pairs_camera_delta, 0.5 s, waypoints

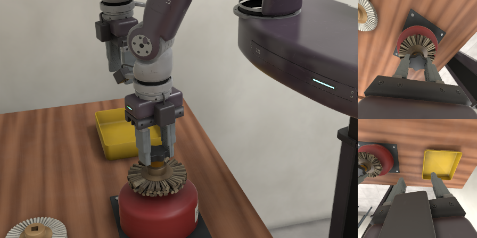R -120 -102 1130, 3 89 46, -49 -39 78, 70. L -42 63 985, 2 88 47, 84 -27 47, 40. Base. Camera 674, -2 -89 -46

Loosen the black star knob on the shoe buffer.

R: position x=+1 y=+0 z=+0 | L: position x=+1 y=+0 z=+1 rotation rx=+0.0 ry=+0.0 rz=+0.4 grip=+15 | base forward=+0 left=+0 turn_left=+0.0
